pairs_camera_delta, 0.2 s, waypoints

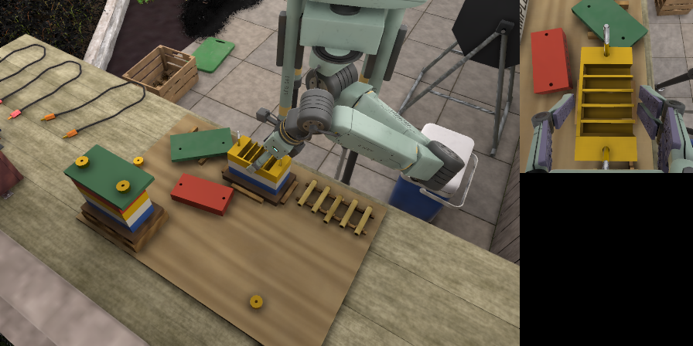R 5 -43 924, -43 32 85, 53 -67 52, 89. Base. Camera 824, 0 -61 -80

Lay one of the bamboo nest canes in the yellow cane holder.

position x=+0 y=-8 z=-11 rotation rx=-0.1 ry=-0.3 rz=+0.2 | base forward=+0 left=+0 turn_left=+0.0
